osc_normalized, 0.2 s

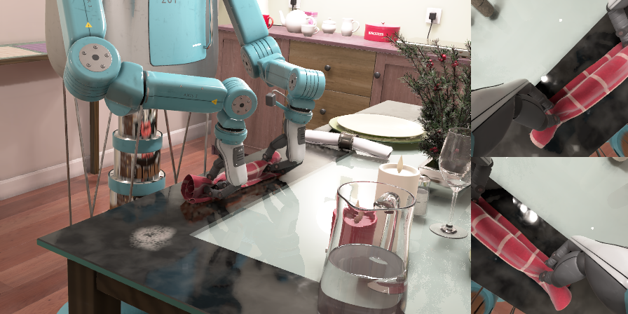R 318 -101 22, -73 8 -68, 68 -3 -73, 0, tips 16 36 125, 22 50 126, 4 48 125. L 329 102 22, -73 -1 -68, -68 3 73, 0, tips 16 -36 125, 21 -51 126, 4 -48 126. Base. Camera 1064 -1104 490, -54 79 -30, 81 58 6

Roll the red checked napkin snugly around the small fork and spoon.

[-0.011, -0.001, 0.016, -0.007, -0.016, 0.000, 0.76, -0.007, -0.087, 0.012, -0.001, 0.088, 0.006, 0.000, 0.078, 0.006, -0.006, 0.003, 0.017, 0.003, -0.014, 0.000, 0.74, -0.006, 0.081, 0.007, 0.000, -0.095, 0.007, 0.000, -0.071, -0.006, 0.000, 0.000, 0.000]
